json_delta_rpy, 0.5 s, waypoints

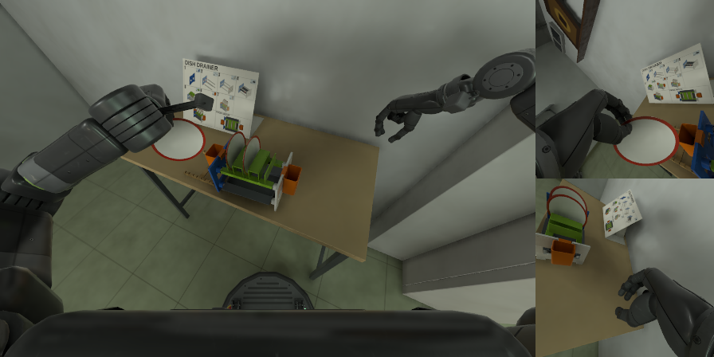R 479 -338 294, 1 0 -100, 82 58 1, 20, tips 14 29 125, 24 64 125, 6 64 125, -10 40 66, -22 39 60. L 467 248 351, 42 20 -89, -80 -37 -47, 1, tips 15 -40 123, 23 -55 124, 6 -55 124, -10 -43 56, -21 -40 53. Base. Head 0 52. Camera 80 -3 628, 59 0 -81, 0 -100 0

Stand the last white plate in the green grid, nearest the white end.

{"right": {"position": {"x": -0.1, "y": 1.3, "z": 0.3}, "thumb": {"thumb_x": 0.1, "thumb_y": 0.1, "thumb_z": 0.0}, "index": {"index_x": -0.1, "index_y": -0.6, "index_z": 0.7}, "middle": {"middle_x": 0.0, "middle_y": -0.1, "middle_z": 0.1}, "ring": {"ring_x": 0.0, "ring_y": 0.0, "ring_z": -0.1}, "little": {"little_x": 0.2, "little_y": 0.0, "little_z": 0.1}}, "left": {"position": {"x": -0.1, "y": 1.0, "z": 0.0}, "grip": 0.00, "thumb": {"thumb_x": 0.4, "thumb_y": -12.8, "thumb_z": -4.6}, "index": {"index_x": -0.8, "index_y": 4.1, "index_z": -1.5}, "middle": {"middle_x": -0.1, "middle_y": 3.9, "middle_z": -2.1}, "ring": {"ring_x": -0.1, "ring_y": -0.1, "ring_z": -0.4}, "little": {"little_x": 0.6, "little_y": 0.0, "little_z": 0.4}}, "base": {"forward": -98.0, "left": -83.6, "turn_left": -0.1}, "head": {"pan": -0.1, "tilt": -0.1}}
